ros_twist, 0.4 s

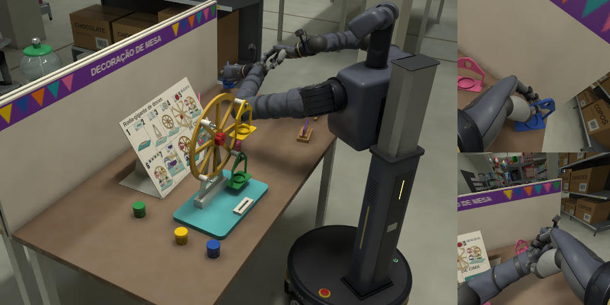R 464 177 283, 9 73 -67, 99 3 16, 20, tips 15 29 124, 24 64 126, 6 64 125, -10 40 66, -21 39 59. L 776 184 150, 87 -29 -39, -30 -95 4, 0, tips 15 -38 124, 23 -52 126, 7 -53 124, -10 -41 57, -21 -41 52. Base. Camera -1083 1179 1049, 74 -40 -54, -47 -88 0

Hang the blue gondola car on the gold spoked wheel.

right_twist: {linear: {x: 0.000, y: 0.000, z: 0.000}, angular: {x: 0.00, y: 0.00, z: 0.00}}
right_gripper: {position: 0.020}
right_thumb: {thumb_x: 0.000, thumb_y: 0.000, thumb_z: 0.000}
right_index: {index_x: 0.000, index_y: 0.000, index_z: 0.000}
right_middle: {middle_x: 0.000, middle_y: 0.000, middle_z: 0.000}
right_ring: {ring_x: 0.000, ring_y: 0.000, ring_z: 0.000}
right_little: {little_x: 0.000, little_y: 0.000, little_z: 0.000}
left_twist: {linear: {x: -0.036, y: 0.112, z: 0.154}, angular: {x: 0.10, y: -0.05, z: -0.60}}
left_gripper: {position: 0.000}
left_thumb: {thumb_x: 0.000, thumb_y: 0.000, thumb_z: 0.000}
left_index: {index_x: 0.000, index_y: 0.000, index_z: 0.000}
left_middle: {middle_x: 0.000, middle_y: 0.000, middle_z: 0.000}
left_ring: {ring_x: 0.000, ring_y: 0.000, ring_z: 0.000}
left_little: {little_x: -0.001, little_y: -0.004, little_z: -0.004}
cmd_vel: {linear: {x: 0.000, y: 0.000}, angular: {z: 0.000}}
